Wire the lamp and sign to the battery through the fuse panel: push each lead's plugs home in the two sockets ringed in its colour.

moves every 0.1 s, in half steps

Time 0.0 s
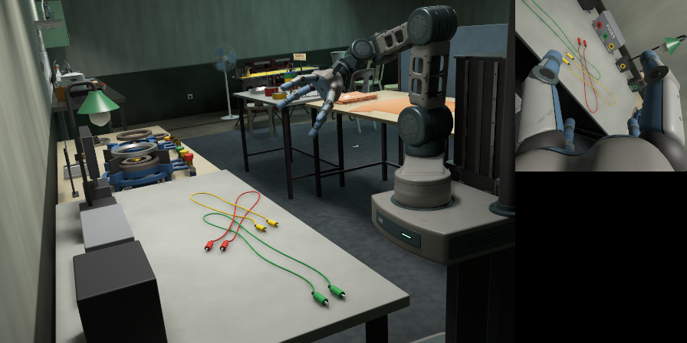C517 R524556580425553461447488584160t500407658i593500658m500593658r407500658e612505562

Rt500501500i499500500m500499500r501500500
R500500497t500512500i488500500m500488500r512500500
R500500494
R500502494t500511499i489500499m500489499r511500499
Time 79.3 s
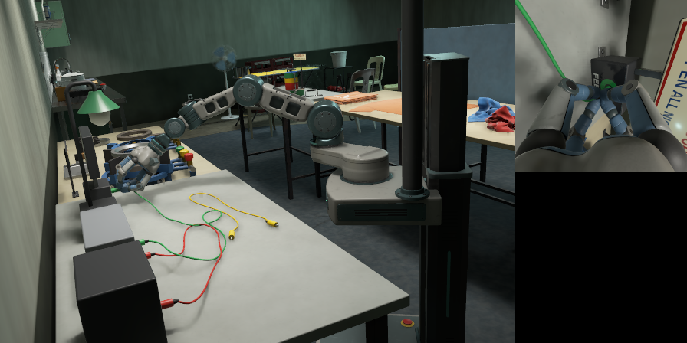C517 R375609610428562470432445549004t500486653i509500651m500508651r487500653e488543628

R497500494
R500500500
R503500503
hold
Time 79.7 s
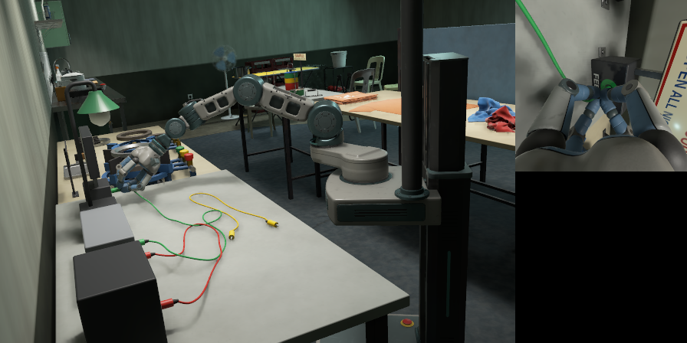C517 R375609610427562469432444548004t500486653i509500651m500509651r487500653e488543628

R501500501t500514493i481500488m500483489r523500485
R501500501t500509496i487500493m500489494r517500491
Rr517500490
Rt500510495m500488493
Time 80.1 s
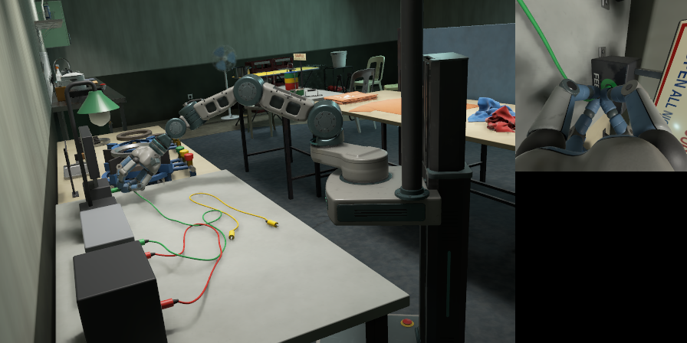C517 R375609610427561469432444548005t500486654i510500652m500509652r487500654e488543629

Rt500511494i486500491m500487492r518500489
hold
Rt500506497i492500495m500493496r512500493
R500498500t500496500i506500501m500506502r498500499
R501496499t500488503i516500505m500517506r487500503
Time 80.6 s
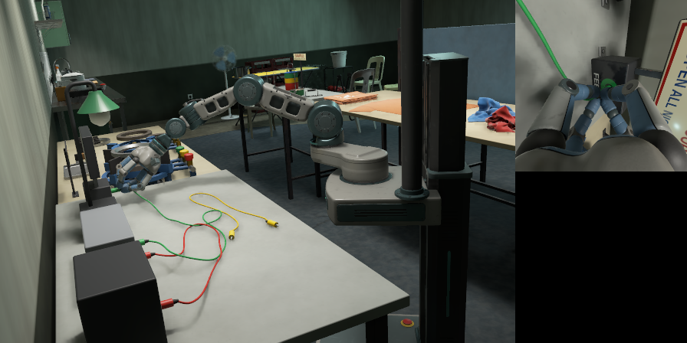C517 R375609610427561469432444548010t500483655i513500653m500512653r485500654e488543629

R503496500t500487503i517500505m500518505r485500503
R506494503t500488503m500513504r486500503
R506494503t500495501r494500502
Rt500499500r499500500
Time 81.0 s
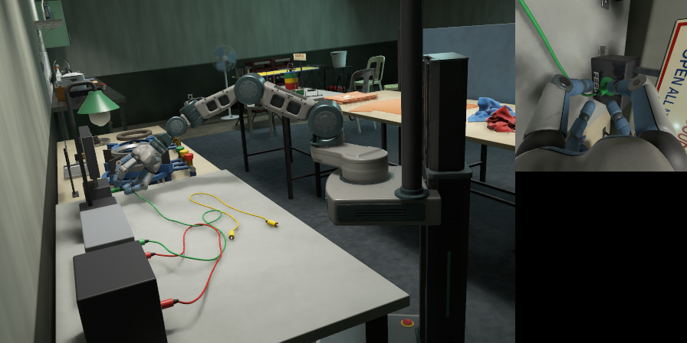C517 R376608611427562469432444548038t500471658i527500657m500527657r471500658e489542629

Rt500501500
Rr501500500
Rt500501500
R501498499
R513490499
R527480499
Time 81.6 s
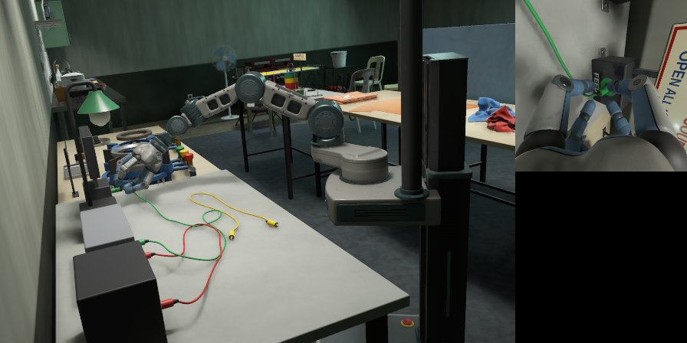C517 R378607611427562469432444548036t500472658i527500657m500527658r472500658e490541629

R550470488
R569470467
R579474452503494494500
R579478446507486487500e554456484
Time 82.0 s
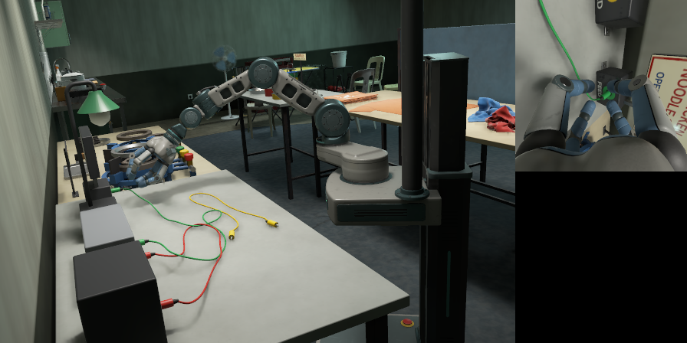C517 R393601603429563468430445546036t500472658i528500657m500527658r472500658e501530627

R575484442509478480500e540470487
R573486441512474478500
R572488436515470475500
R571490432516468476500
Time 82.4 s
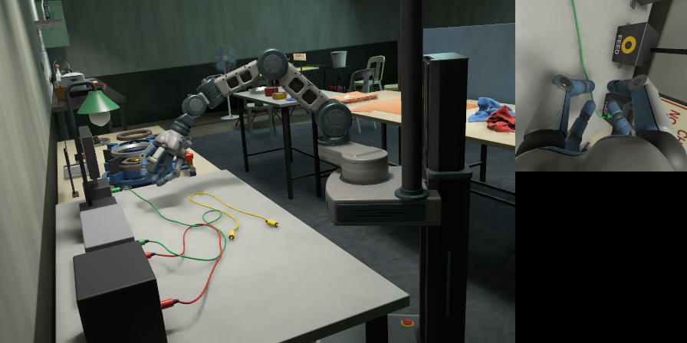C517 R409599591447576463415454526036t500472658i528500657m500527658r472500658e509523624

R569494433516468479500
R569496433515468480500
R569496431514464483500
R569498431514464486500
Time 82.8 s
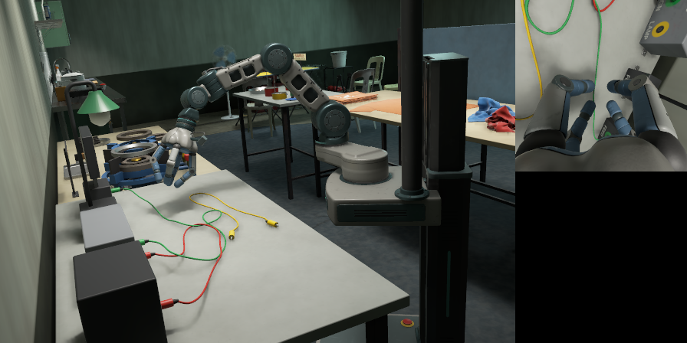C517 R422598578464585461408462504036t500472658i528500657m500527658r472500658e511519618

R569500431510462490500
R569502431507460493500
R566502431503460497500
R566504431497462500500
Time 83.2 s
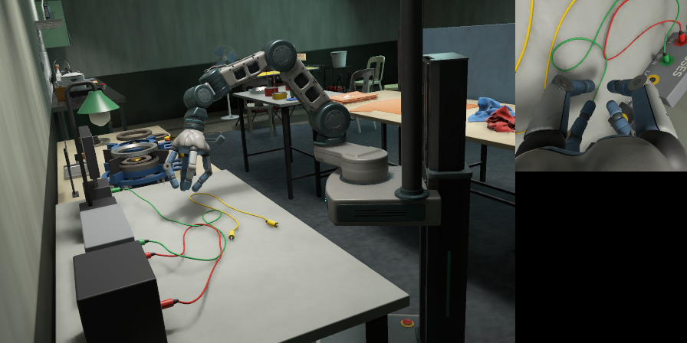C517 R439598562480588457410466473036t500472658i528500657m500527658r472500658e514517613

R566504431493462501500
R566506431489462503500
R565510429484464504500e504510493
R564512430480466502500
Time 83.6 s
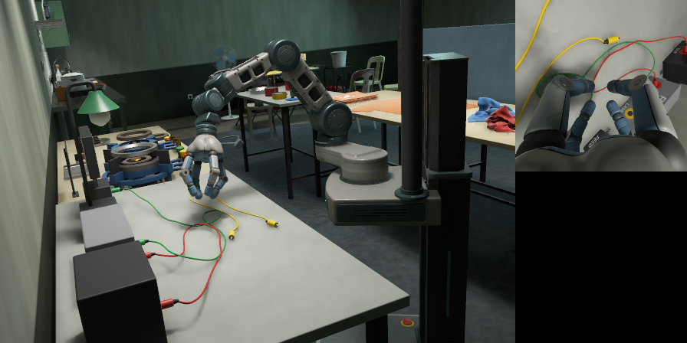C517 R453600546491584446421461453036t500472658i528500657m500527658r472500658e516517611

R558514439482468501500
R548516443483472500500
R535518455487480498500
R523516469492488500500
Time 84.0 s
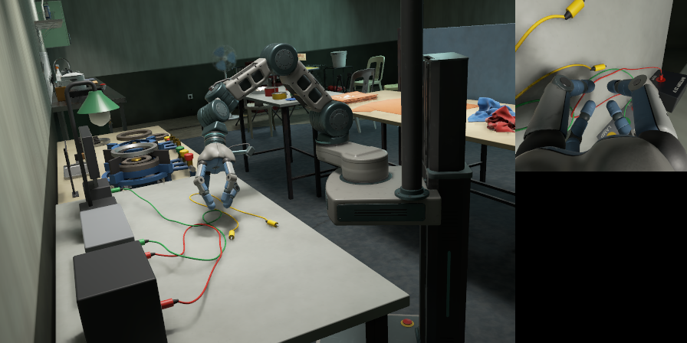C517 R462603536501578437430456444036t500472658i528500657m500527658r472500658e513520609

R512512483
R506508492
hold
R500502500
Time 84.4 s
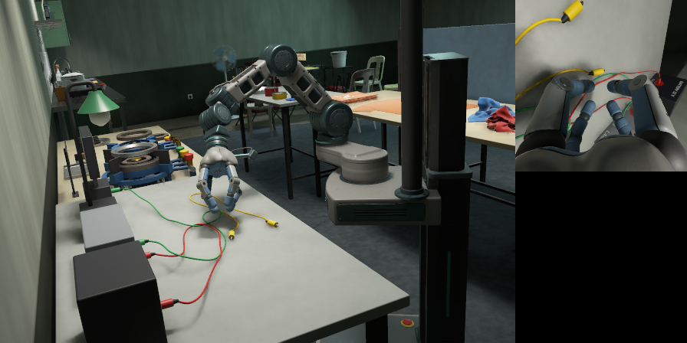C517 R464605533502577436431455443036t500472658i528500657m500527658r472500658e512520608

hold
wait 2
R510514493489500500500
R521530488476500498500
R527538485470500498500
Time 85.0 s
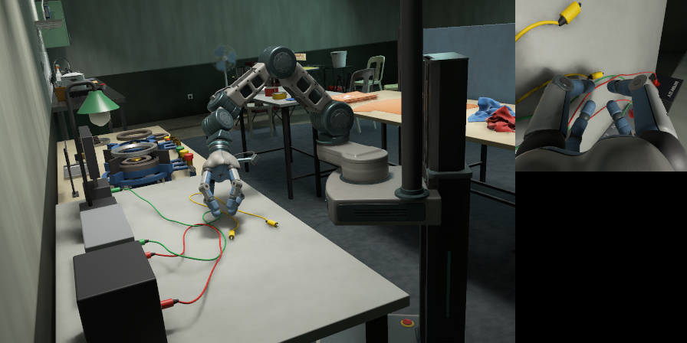C517 R466608532502571430431451447036t500472658i528500657m500527658r472500658e511522608

R526536486472500499500
R517534486482500501500
R506532489
R502524490
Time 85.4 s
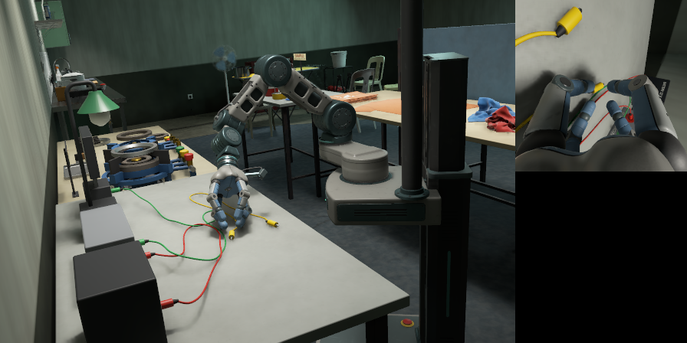C517 R470615529502561421431444454036t500472658i528500657m500527658r472500658e508528608

R500514489
R500506486
R500502480t500501500i499500500m500499500r502500500
R500502477t500504499i495500498m500494498r506500498
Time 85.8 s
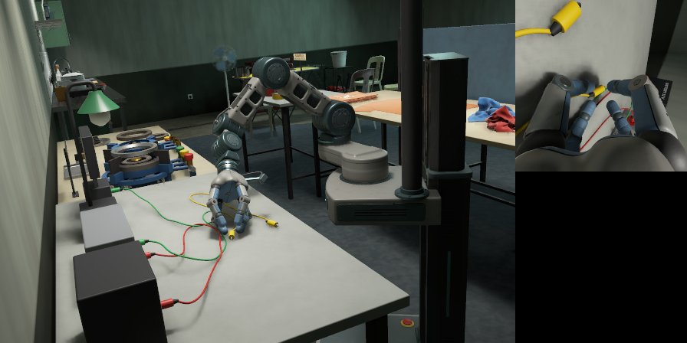C517 R470617526502561421431444454036t500473657i528500657m500527658r473500658e506529606

R500504480
R500506489
R500508497t500502499r502500499
R500508500t500502499i497500499m500497499r503500499
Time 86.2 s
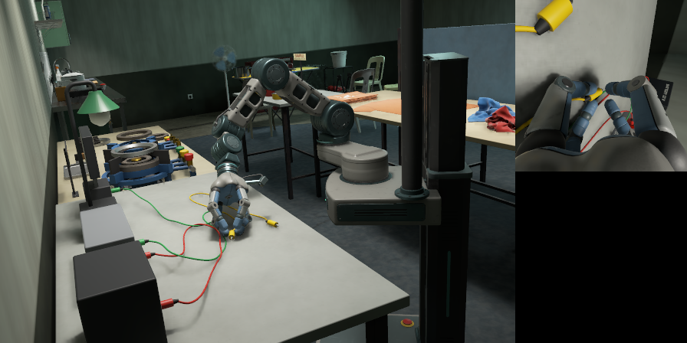C517 R470618523502561421431444454026t500477656i523500656m500522656r478500656e505530604

R500508500i496500499m500496499r504500499
Rt500501500i495500499m500496499r505500499
R500506500t500502500i496500499m500496499
Ri497500499m500497499r505500498
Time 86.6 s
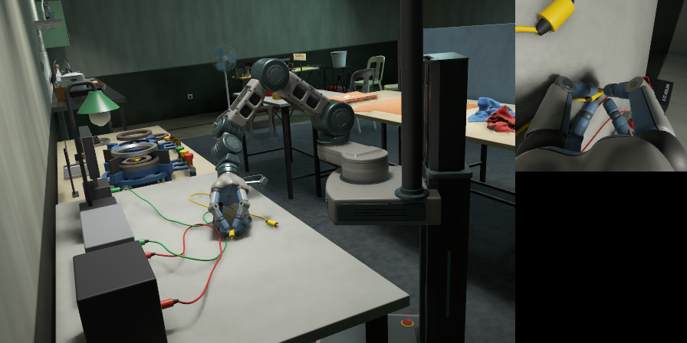C517 R470618523502561421431444454020t500479655i518500654m500518655r480500656e505530604

Rt500502500i497500499m500497499r505500498
hold
hold
R499502499t500504499i497500499m500497499r508500497
R499496499i496500499m500496499r509500497
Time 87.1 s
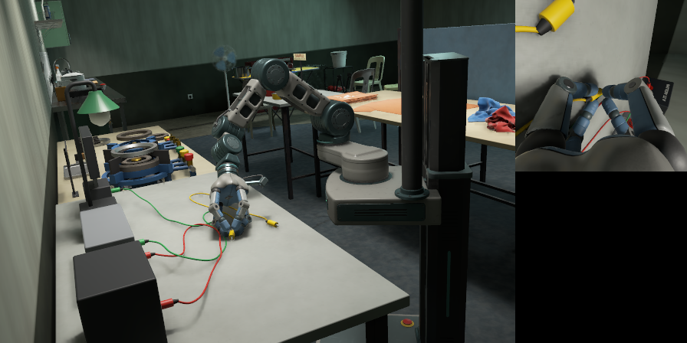C517 R470618523502561421431444454017t500480656i516500654m500515654r480500656e505530604

R497486500t500505498r509500496
R493474501500502500500t500504498i499500500m500499500r508500497
R484466504506508500500t500502500i504500502m500504502r504500499
R479462504513516499500t500501500i505500502m500505502r503500499
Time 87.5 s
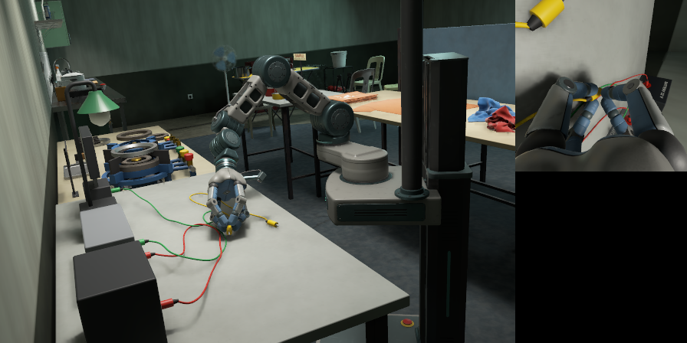C517 R468613523500563422430445455015t500479656i514500653m500513654r480500656e507527605

R472462502518522499500i504500502
R465466504523528498500
R459470503523532498500t500503499m500501500
R456474503521532496500i499500500m500498500r505500498
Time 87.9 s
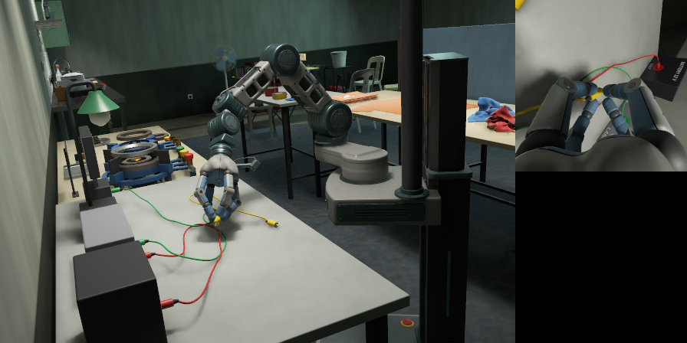C517 R461607524488574433421452462019t500479657i517500655m500517655r480500657e514519603

R453480503518534496500t500504498i497500499m500497499r506500497
R452484505517536495500t500505497i496500498m500496498r508500496e507496485
R453486503513536496500t500504498i498500499m500498499r506500497
R453488503509538497500t500504498i498500499m500498499r507500497
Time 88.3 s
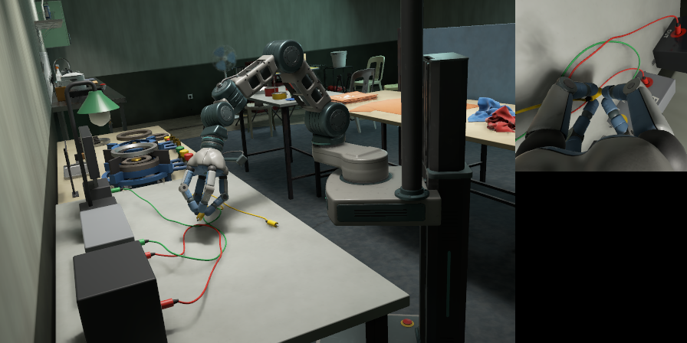C517 R450603526476581447411459478015t500479656i514500654m500514654r480500656e516518600

R452492502504538499500t500502500i503500501m500503501r503500499
R450496503500538503500t500501500m500504502
R450498503494538506500t500503499i502500501m500502501r504500498
R450498500491536508500t500504498i499500500m500499500r506500498
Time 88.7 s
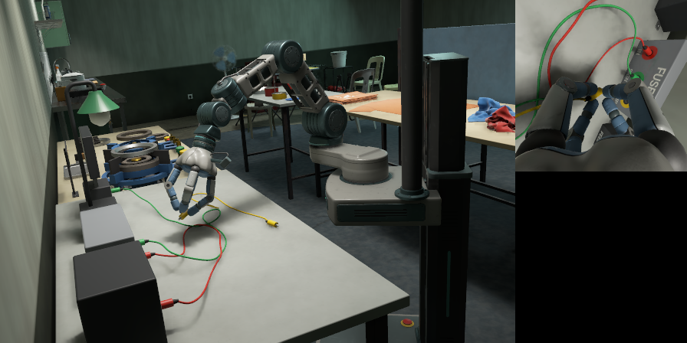C517 R439602527462581456409459504019t500479657i517500655m500516655r480500656e515518596

R452500499490536513500t500505498i497500499m500497499r507500497
R452502499488534517500t500505498i496500498m500496498r508500496
R453506498487532518500t500506498i496500498m500496498r509500496
R453508495488532520500
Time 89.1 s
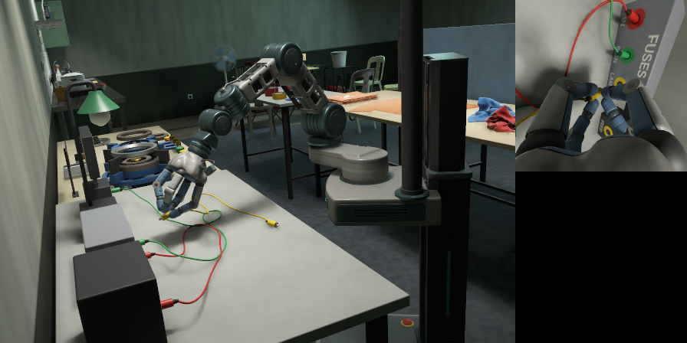C517 R428602527444573461418452530014t500479656i513500653m500513653r481500656e514520592

R459510492490528518500t500506497r509500496
R465512492493524518500
R473510492494516514500
R482508493496510510500
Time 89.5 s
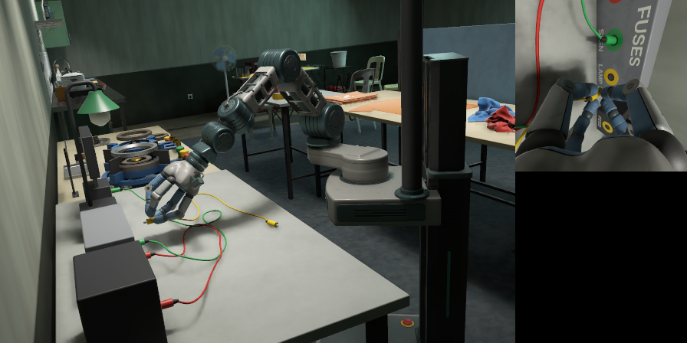C517 R420604525430563468430445546013t500480656i512500653m500512653r481500656e512523585

R490504496t500504498i501500500m500501500r507500497
R496504499t500502500i504500502m500504502r504500499
Rt500501500i505500502m500505502r502500499
hold
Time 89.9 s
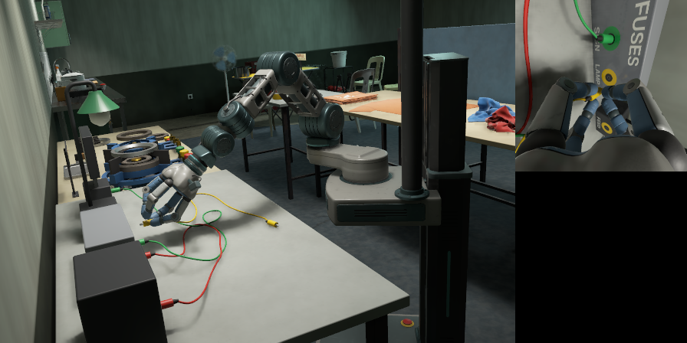C517 R419605525428562469432444548017t500479657i515500654m500515654r480500657e511525583

hold
hold
hold
R488506487500502500500t500505498i496500499m500496499r508500497
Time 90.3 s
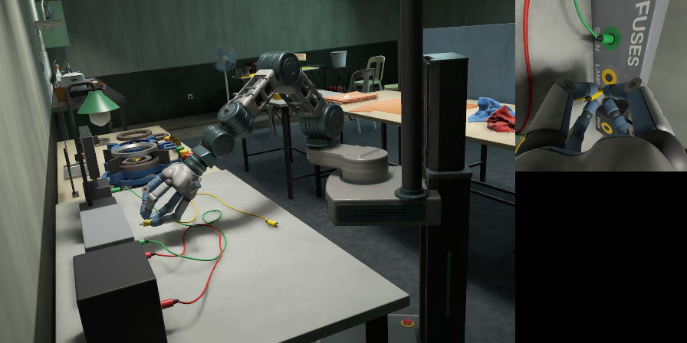C517 R419605525428562469432444548019t500479657i517500655m500517655r480500656e511525583

R476512473500504500500t500509496i491500496m500490496r513500494
R474512470t500510495i490500495m500489495r515500493
R479508478t500510496i492500496
R485502490
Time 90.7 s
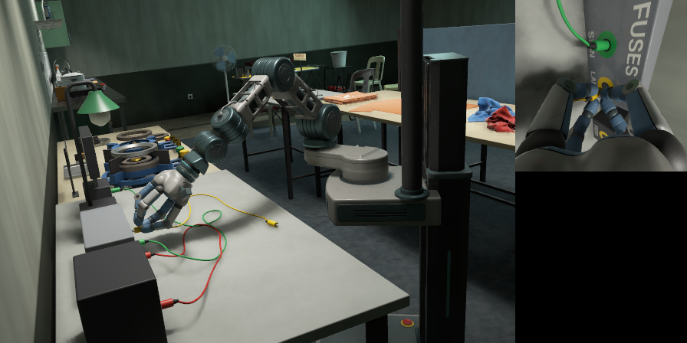C517 R414607520427562471433444549011t500480656i511500652m500510652r482500656e507528578

R487500493t500509496i496500498m500496498r513500494
R490500496r512500494
R492500497t500508497i497500499m500497499r511500495
R493500496t500507497i498500499m500498499
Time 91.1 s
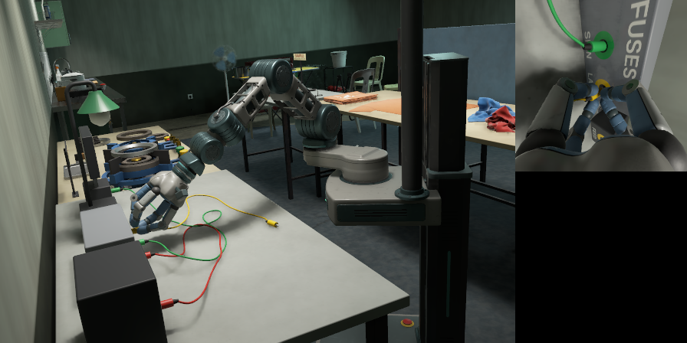C517 R412607518427562471433444549011t500480657i511500653m500510653r481500656e505529577

R492498494
R492498497t500509496i496500498m500496498r513500494
R492498500t500510495i493500497m500494496r515500493
R493498498t500512494i491500495m500492495r517500491
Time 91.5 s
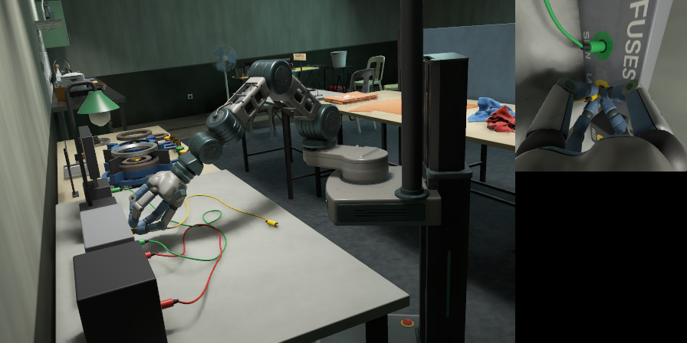C517 R411607518427562471433445549011t500480656i511500653m500510652r482500656e505529577

R493500496t500513494i490500494m500490494r519500490
Rt500514493i488500493m500488493r521500489
R493498498t500515492i487500492m500487492r522500487
R493498498
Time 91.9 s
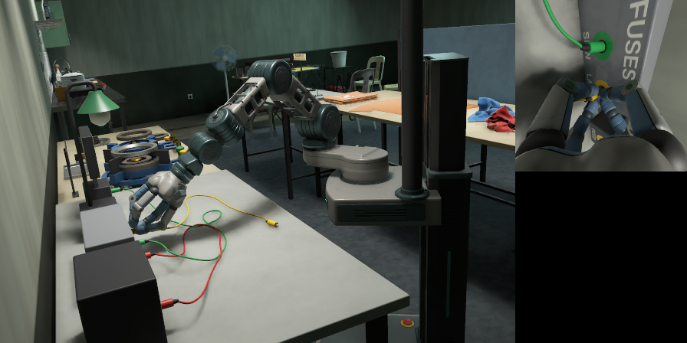C517 R411607518427562471433445549009t500481656i510500652m500509652r482500656e505530576

Rr522500487
Rt500515492i486500491m500487491r523500486
Rt500516492m500486491r524500486
hold
Ri485500490m500485490r525500485
Ri486500491m500486491r524500486
Rt500510495i493500495m500493495r517500491
Rt500499499i507500502m500508502r502500498
R496498499t500492501i517500505m500518505r491500501
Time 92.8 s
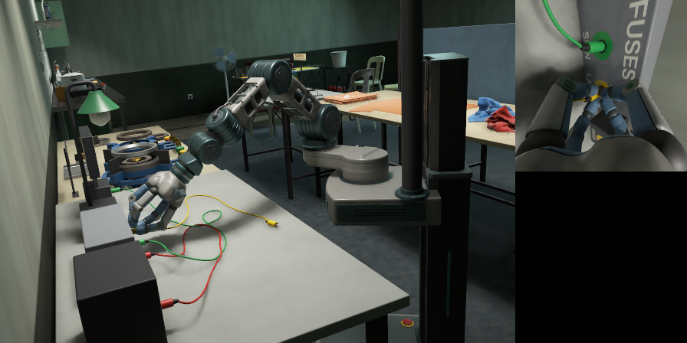C517 R411607518427562471433445549015t500479656i513500653m500512653r481500656e505530576

R496500499t500492502i517500505m500518505r490500502
Rt500492502r490500502
Rt500497501m500508503r495500501
R497498500i508500503m500508503r499500500
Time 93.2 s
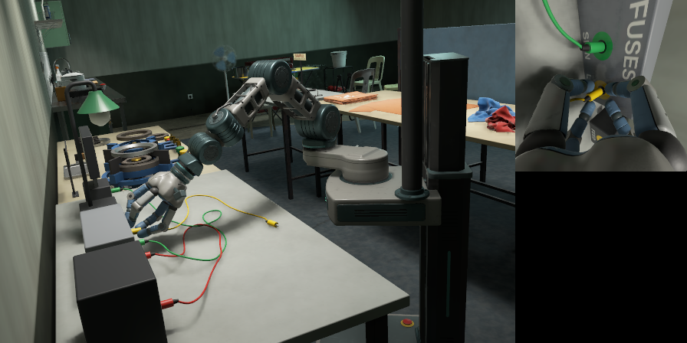C517 R411607518427562470433444549033t500471658i522500655m500523655r471500657e505530576

Rt500501500i509500503m500509503
R497496500i510500504m500509503
Ri510500504m500510503
Ri511500504
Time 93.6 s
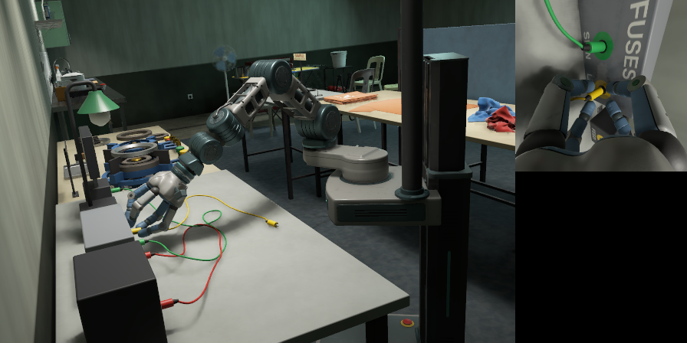C517 R411607518427562471433444549035t500472658i525500656m500526656r472500657e505529577

R496496499m500509504
R500496500i511500504m500509504
R503498503i512500503m500509503
R508504506500498500500m500509503
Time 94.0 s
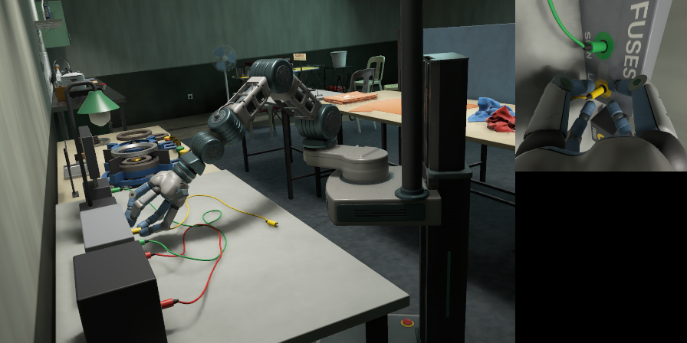C517 R412607518427562470433444549038t500472658i529500658m500529658r472500657e506529577

R515510507500496500500t500504500i501500501m500500501r504500500
R514514506t500507498i487500496m500487496r509500497e508506506
R508512503t500513494i473500489m500474489r518500492e506510503
R503510503t500504500i493500499m500492499r503500501
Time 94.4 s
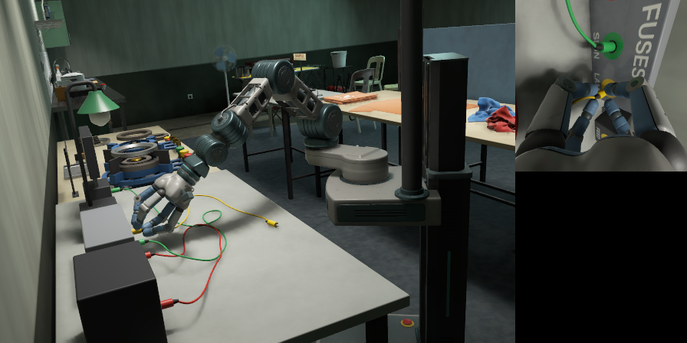C517 R414609519428562469432444548016t500481654i517500653m500517654r483500653e507530578

R500504500i500500502m500499502r501500503
R500502500t500499503i504500504m500503504r491500504
Rt500503501i499500502m500498501
Rt500504500i497500500m500496500
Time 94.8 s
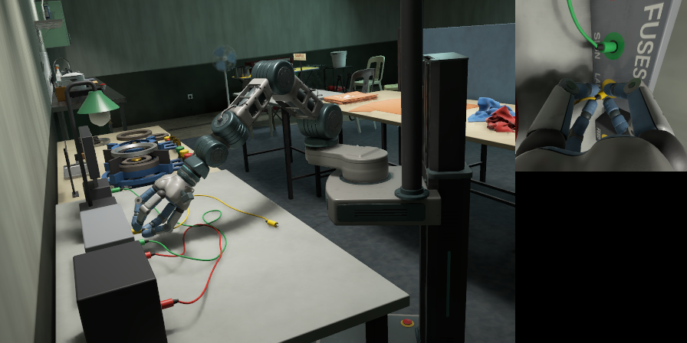C517 R414610519428562469432444548019t500481657i520500657m500518657r477500657e507530578

Rt500504500i496500500r498500500
Rt500506497i491500496m500491496r513500496
Rt500501500i498500500m500499500r505500500
Ri500500501m500501501r504500501
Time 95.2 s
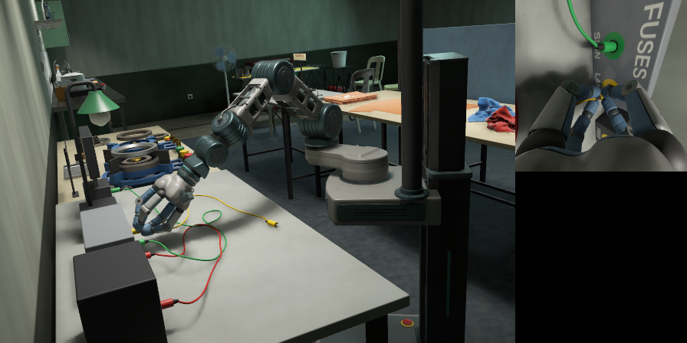C517 R414610519428562469432444548011t500485657i514500656m500514657r481500657e507530578

Rt500501500i500500501m500498499r501500500
Rt500507497i492500496m500490495r509500495
Rt500506497i492500496m500491496r508500496
Ri493500496m500491496r508500496
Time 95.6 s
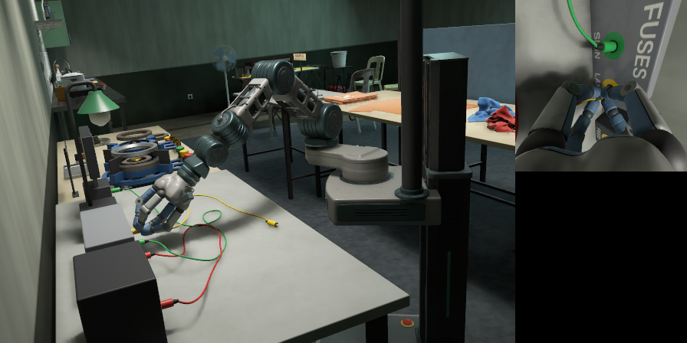C517 R414610519428562469432444548008t500486656i512500655m500513656r482500656e507530578

R499498499t500506497i493500496m500490495r508500496
R494496497i492500496m500489495r509500496
R490496496t500507497i491500496m500488494r511500495
R487498496t500508496i491500495m500487493r512500494
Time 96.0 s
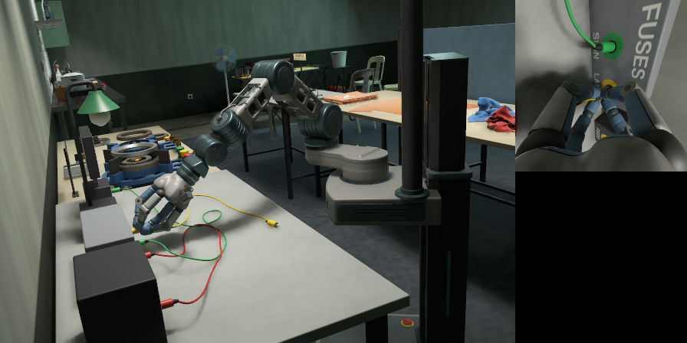C517 R414609519428562469432445548007t500486656i510500655m500512656r483500656e506530578

R483500494t500509496i490500495m500486493r513500494
R480500494t500509495i489500494m500486492r514500493
R479500493t500508496i491500495m500488493r512500494
R480500494m500487493
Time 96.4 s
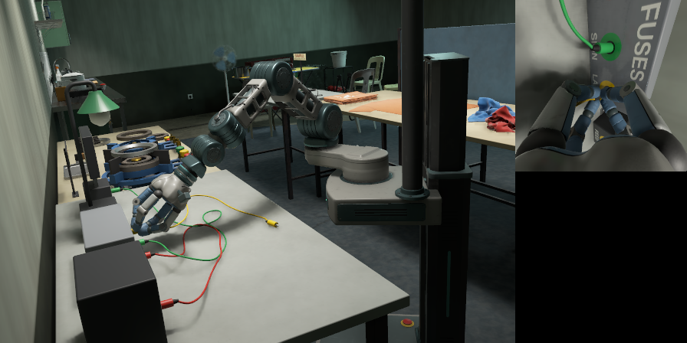C517 R413609518428562469432445548007t500486656i510500655m500512656r483500656e505531577

R482500495t500505498i497500498m500494497r506500497
Rt500504498i499500499m500496498r504500498
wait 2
R489500497
R494500500t500504499
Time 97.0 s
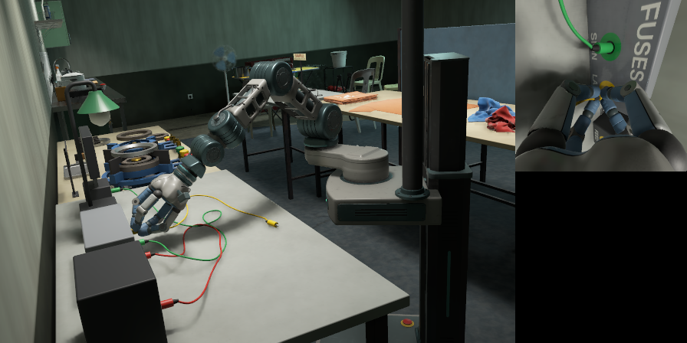C517 R413609518428563469432445547008t500485656i511500654m500512655r483500656e505531577

R499500501
R503500503
Rt500505498i496500499m500494498r505500498
R501500501t500506497i495500498m500493496r507500497
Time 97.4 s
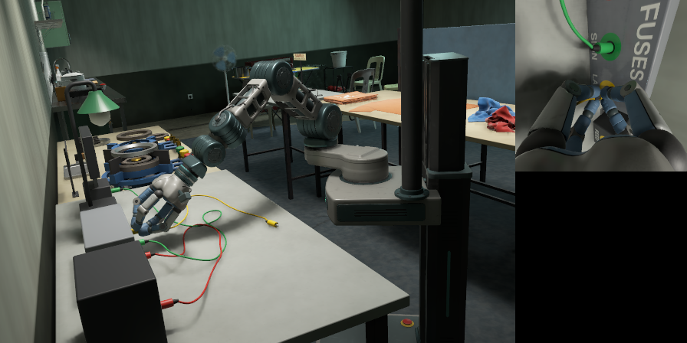C517 R413609518428562469432444548008t500486657i511500655m500512656r483500656e506530578

Ri494500497m500491496r508500496
Rt500507497i493500497m500490495r509500496
Ri493500496
Rt500502498i499500498m500496497r504500497
R500498500t500493500i509500501m500507500r495500500
R500496500t500487501i516500503m500515502r489500502
R501496501t500487501i516500503m500516502r489500502
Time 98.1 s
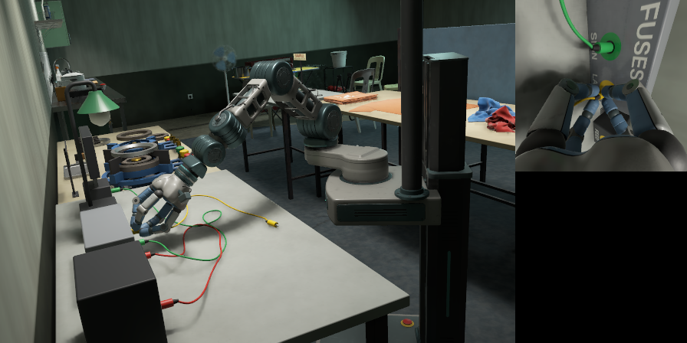C517 R413609519428562469432444548014t500482656i514500655m500515656r481500656e506530578

R504494501
R506494503t500497500m500505500
R504496501m500501500r499500500
hold
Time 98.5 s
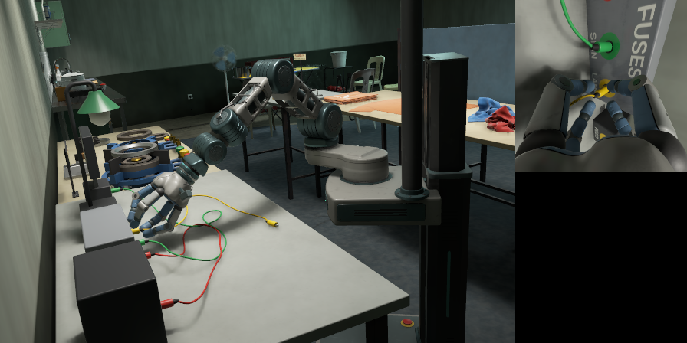C517 R414608519428562469432444548038t500471657i528500657m500528657r472500658e507529578

hold
R506494503
R513488504
R522482509
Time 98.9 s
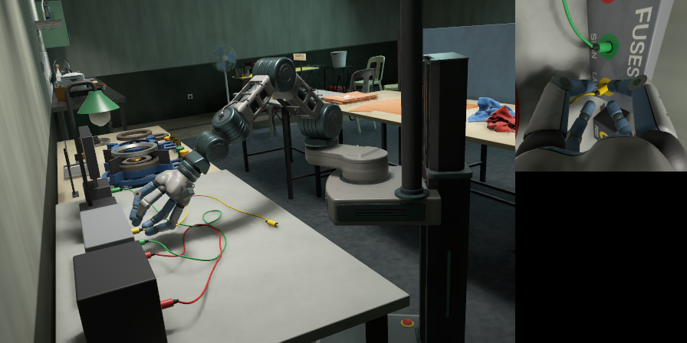C517 R415607519428562469432444548038t500471657i528500657m500528657r472500658e508528579

R531480512
R537478512503492494500
R538480513507486487500
R536482515510478479500
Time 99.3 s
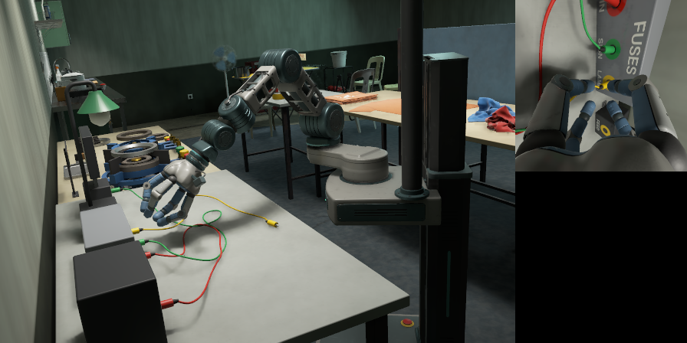C517 R424603522434567467426447541038t500471657i528500657m500528657r472500657e513523584

R536484515513474476500
R536486515515472475500
R539488512516470476500
R539488512517470478500
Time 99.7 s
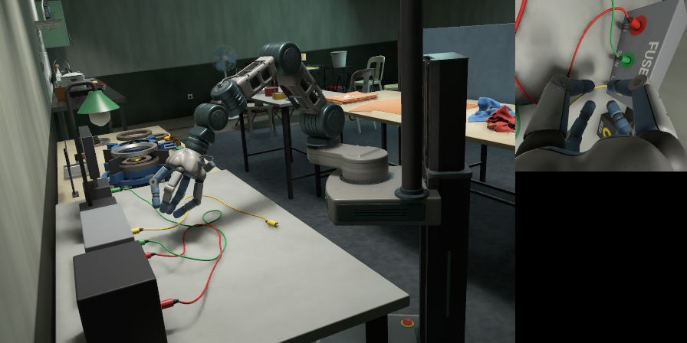C517 R432600525453580463412457519038t500471657i528500657m500528657r472500657e514519591

R539490512517468478500
R539492512519468479500
R539492512519468482500
R539492512519468485500
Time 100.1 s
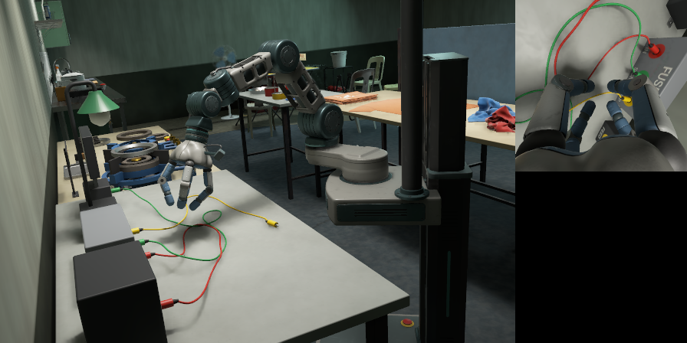C517 R441598528473590466405469493037t500471657i528500657m500528657r472500657e512517593

R539494512519466485500
R539496509519464488500
R539496509519464490500
R542498509516462493500
